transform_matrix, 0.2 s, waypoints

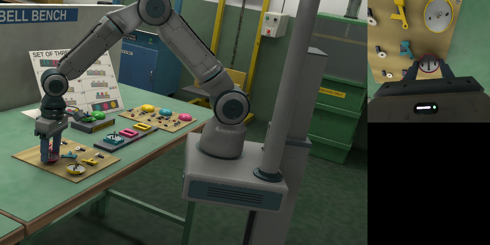R 578 143 24, 0 0 -100, 21 98 0, 54. Base. Camera 225 1330 595, -2 -95 -32, -99 -3 15
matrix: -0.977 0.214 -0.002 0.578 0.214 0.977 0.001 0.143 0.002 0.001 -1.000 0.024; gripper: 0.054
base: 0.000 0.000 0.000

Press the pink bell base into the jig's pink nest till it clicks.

matrix: -0.977 0.214 -0.001 0.576 0.214 0.977 0.002 0.139 0.001 0.002 -1.000 0.053; gripper: 0.045
